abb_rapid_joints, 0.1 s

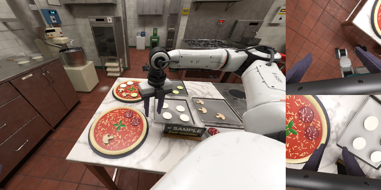R joints 111 68 -103 122 -81 91 72, 374 -293 85, 1 0 -100, -33 -94 -1, 53. L joints 136 49 -111 114 123 -93 60, 369 213 211, 0 0 -100, 0 -100 0, 128. Torso joints 367. Base. Head -37 38. Camera 139 -52 449, 63 -48 -61, -61 -80 0
T_ROB_R: MoveAbsJ [110.6,68.3,-103.1,122.2,-80.8,90.6,72.2], vmax, fine, tool0;
T_ROB_R: g_MoveTo 52.5;
T_ROB_L: MoveAbsJ [136.2,49.3,-110.8,113.9,122.8,-93.0,59.9], vmax, fine, tool0;
T_ROB_L: g_MoveTo 128.0;
Set_torso [367.0];
Set_base [0.0,0.0,0.0];
Set_head [-37.3,37.8];

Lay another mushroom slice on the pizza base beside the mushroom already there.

T_ROB_R: MoveAbsJ [111.0,78.5,-102.7,125.0,-82.0,94.0,66.9], vmax, fine, tool0;
Set_base [-0.1,0.0,0.0];
